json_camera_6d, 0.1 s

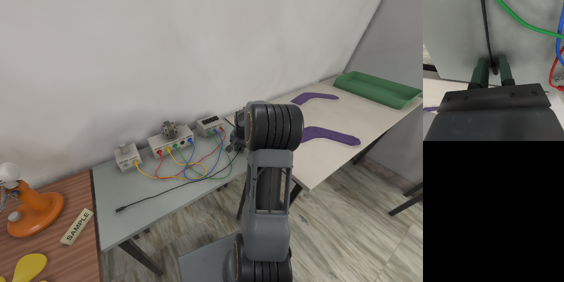R 142 36 804, 5 66 75, -88 -33 35, 24. Base. Camera 589, 0 -73 -68
{"arm": {"position": [0.142, 0.036, 0.804], "rotation": [-0.482, 0.671, -0.563, -0.875, -0.333, 0.352], "gripper": 0.024}, "base": [0.000, 0.000, 0.000]}

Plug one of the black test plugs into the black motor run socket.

{"arm": {"position": [0.142, 0.036, 0.804], "rotation": [-0.481, 0.672, -0.562, -0.875, -0.333, 0.351], "gripper": 0.000}, "base": [0.000, 0.000, 0.000]}
